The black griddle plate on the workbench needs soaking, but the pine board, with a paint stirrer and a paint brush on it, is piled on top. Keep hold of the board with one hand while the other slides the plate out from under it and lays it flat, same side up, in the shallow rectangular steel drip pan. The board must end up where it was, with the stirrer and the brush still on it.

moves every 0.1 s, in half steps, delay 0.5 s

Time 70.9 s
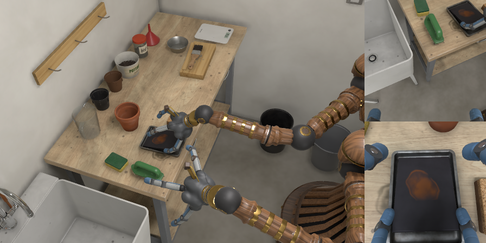C547 R458841548432569526570551549148t500418679i582500679m509585678r414492678e608807506 L480792442445559559522442578195t500637658i638500661m500363662r363500662e613776362

R504488502t500493500i507500500m465468497r533533497
R502488503t500498500i502500500m466464497r537530497
R500488503t500493500i508500500m469470498r533528498
R502490503t500498500i503500500m486479499r527515499
R501496502t500493500i508500500m516525503r475480504
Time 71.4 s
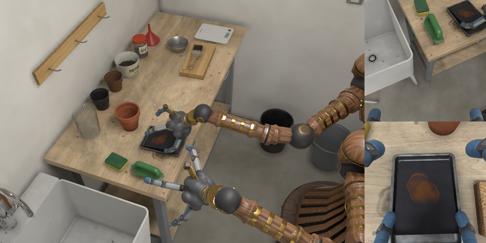C547 R457840548432568526570551549163t500411679i589500679m502593679r407501679e607806507 L480792442445559559522442578195t500637658i638500662m500363662r363500662e613776362

R498496501t500505500i490500499m525519501r479476501
R500494503i494500500m523520500r478478500
R502494503t500503500i498500500m514512498r487488498
R501494502t500493500i510500500m506516499r484494499
R500494503t500499500i499500500m502501499r498496499
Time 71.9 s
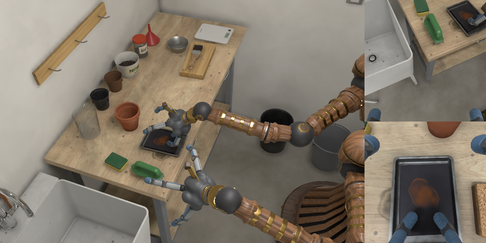C547 R457838549432569526571551549142t500404679i596500679m473566678r436528678e606805508 L481792442445559559522442578195t500637658i638500662m500363662r363500662e613776362

R500494503t500499500i501500500m501502500r497498500
R501494502t500496500i505500500m500505500r495499500
Rt500491500i513500500m500514500r486500500
Rt500490501i513500500m500514500r487500500
Rt500492500
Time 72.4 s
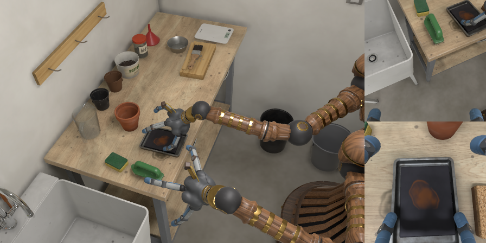C547 R456837549433569526571551549173t500403679i597500679m499596679r404501679e605804509 L480792442445559559522442578195t500637658i638500661m500363662r363500662e613776362

Rt500494500r497500500
Rt500497499i501500500
hold
R505498504
hold
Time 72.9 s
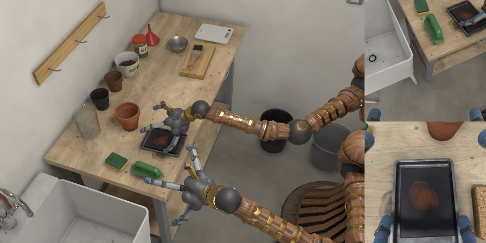C547 R455836549433569526571551549194t500395680i608500679m500608679r392500679e604803510 L480792442445559559522442578195t500637658i638500661m500363662r363500662e613776362

hold
R502496503
hold
R504498502
R504494499
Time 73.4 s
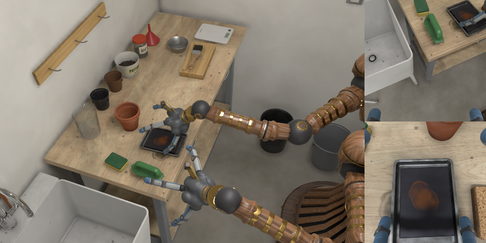C547 R456836549433569526571551549196t500391679i609500679m500610679r391500679e604803510 L480792442445559559522442578195t500637658i638500662m500363662r363500662e613776362

R503486500
R502476503
R505466507
R507456517
R510450532
R513450550500498500500
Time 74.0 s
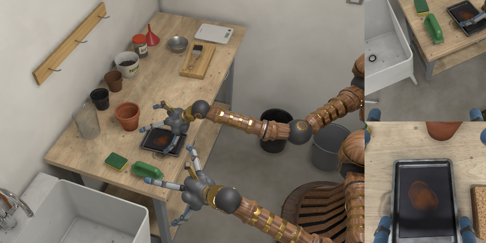C547 R455836549433569526571551549196t500391679i609500679m500610679r391500679e604803510 L480792442445559559522442578195t500637658i638500661m500363662r363500662e613776362

R517454569
R518460585498498501500t500501500i499500500m500499500r501500500
R521468595498496501500 Le495496503
R522472600500496500500t500501500m500499500
R523478601t500506502i493500503m500492503r507500503
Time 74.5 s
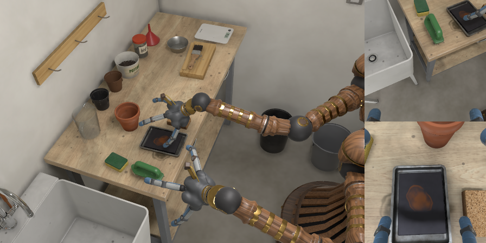C547 R456826553433569526571551549196t500391679i609500679m500610679r391500679e604798511 L480792442445559559522442578195t500637658i638500661m500363662r363500662e613776362

R521486603500498500500t500502500i498500500m500499500r501500500
R520494604t500504501i494500502m500495502r505500502
R519498607500498500500t500510503i483500504m500484504r517500504
R521500605499498498500t500501499i499500498m500499498r501500498
R520500604499498498500t500501498m500502497r498500497
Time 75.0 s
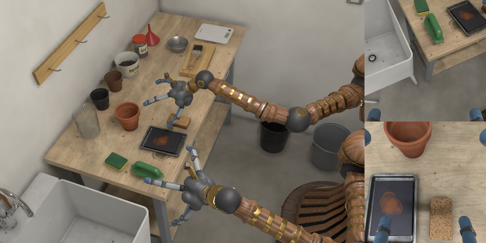C547 R461817576432569523569551551196t500392679i608500679m500609679r392500679e601789516 L480792442445559559522442578195t500637658i638500661m500363662r363500662e614775362

R520498604500498500500i507500496m500506496r494500496
R521500605500498500500t500500499i501500499m500501499r499500499
R521500605500496500500t500508502i486500503m500487503r513500503
R520500604t500503500i498500500m500498500r502500500
R520500604500498500500t500504500i498500500m500498500r502500500
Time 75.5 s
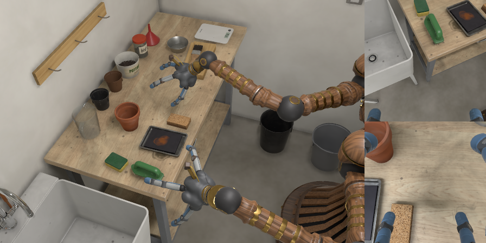C547 R466816605432570521568551553175t500401681i595500683m500596683r405500683e596784528 L480792442445559559522442578195t500637658i638500661m500363662r363500662e614775362

R518500605500498500500t500508501i491500501m500491501r509500501
R518498605500498500500t500499500i502500499m500502499r498500499
R521500605500498500500t500504501i491500501m500491501r509500501
R520504604500496500500t500496499i505500498m500504498r495500498
R518508602t500502500i498500500m500498500r502500500
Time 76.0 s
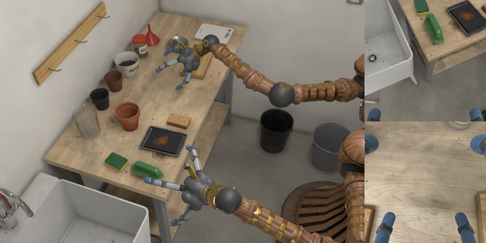C547 R470816634431570519567550555172t500404680i594500681m500595681r405500681e589782545 L480792442445559559522442578195t500637658i638500662m500363662r363500662e614775362

R517512603498498501500t500498499i505500499m500504499r496500499
R517516603i503500499
R517520601500498500500r497500499
R515520590m500501499
R513516577500500500500m500501499
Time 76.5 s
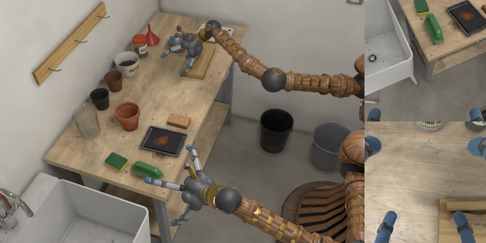C547 R475817663432571518566550557165t500407680i591500680m500591680r409500680e585781569 L480792442445559559522442578195t500637658i638500662m500363662r363500662e614775362

R509512557500500500500
R508508539
R507504520
R505500507
R503498500500500500500
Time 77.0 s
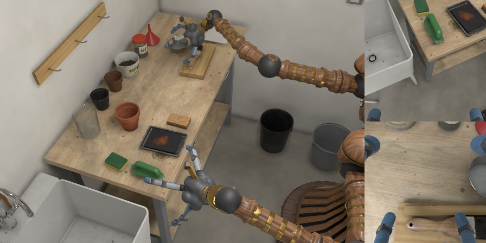C547 R478822691432572516565549557171t500405679i595500679m500595679r405500679e586783595 L480792443445559559522442578195t500637658i638500661m500363662r363500662e614776362

hold
hold
R502508503
R501518504
R500526503
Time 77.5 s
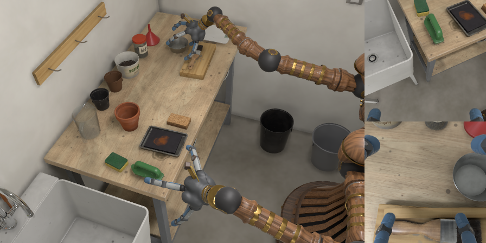C547 R479824701432572516565549557171t500405679i596500679m500596679r404500679e588785605 L480792442445559559522442578195t500637658i638500662m500363662r363500662e614776362

R500530503
R501530504
R501528504
R502522503
R503516500
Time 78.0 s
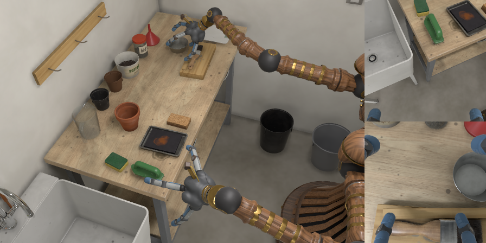C547 R479827701432572516566549557171t500405679i596500679m500596679r404500679e588786606 L480792442445559559522442578195t500637658i638500661m500363662r363500662e614776362

R504510499
R504508499
R509508499
R516508498r498502500
R519506496
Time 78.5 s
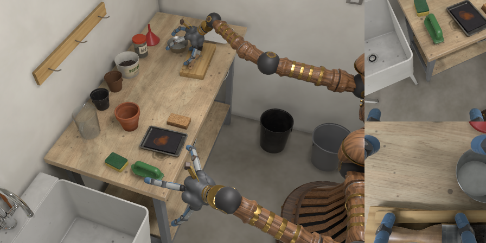C547 R478835702432572516566549558171t500405679i596500679m500596679r404500679e588790606 L480792442445559559522442578195t500637658i638500662m500363662r363500662e614776362

R521506495m497504500r496504499
R521504495m496504500r495505499
R520502498m495505500r494505499
R514498500r493505499
R510488497500502500500m499501500r498501500
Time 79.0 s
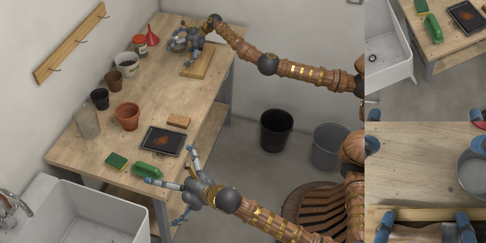C547 R480836701432572516565549558169t500405679i596500679m502593679r407497679e587791605 L480792442445559559522442578195t500637658i638500661m500363662r363500662e614776362

R515488497500504500500m500500499r500499500
R518492497500506500500m502499500r502498500
R518496497500506500500
R519498496500506500500
R519498499500506500500
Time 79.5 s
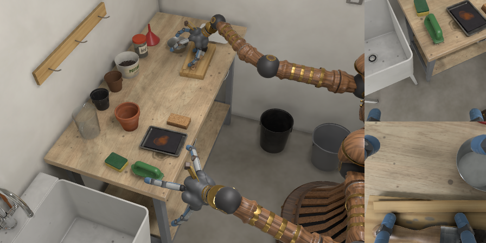C547 R484836700432572516565549557172t500405679i596500679m498596679r403502679e586790600 L480792443445559559522442578195t500637658i638500661m500363662r363500662e614776362

R513496498500506500500
R505486504
R499474508
R493466510
R486466512500502500500
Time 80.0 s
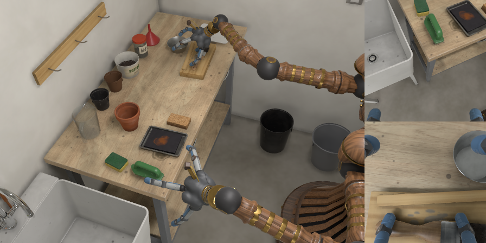C547 R488834699433572519568549554172t500405679i596500679m500596679r404500679e585789594 L480792442445559559522442578195t500637658i638500662m500363662r363500662e614776362

R477472519
R470480526500502500500
R470488526
R478492521500502503500
R491494511
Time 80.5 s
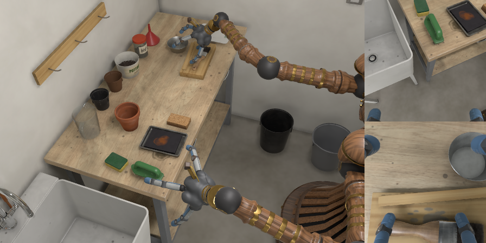C547 R488829700434572521570549552172t500405679i596500679m500596679r404500679e586787595 L480792442445559559522442578195t500637658i638500662m500363662r363500662e614776362

R500496503
hold
R503498500
R503500500
R503506498500498500500
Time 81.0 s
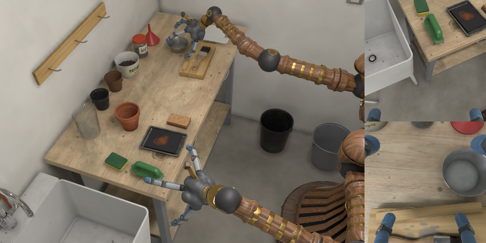C547 R480825706435572522571549550172t500405679i596500679m500596679r404500679e588786608 L480792443445559559522442578195t500637658i638500661m500363662r363500662e614776362

R503514493500494500500
R503522490500492500500
R504528488500492500500
R502528486500490500500
R501526487500490500500
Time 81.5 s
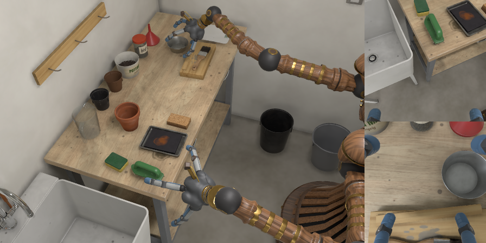C547 R479824706434572523571549550172t500405679i596500679m500596679r404500679e589786608 L480792442445559559522442578195t500637658i638500662m500363662r363500662e614776362

R503522493
R504520495500498500500
R503516498
R504514499
R506514501
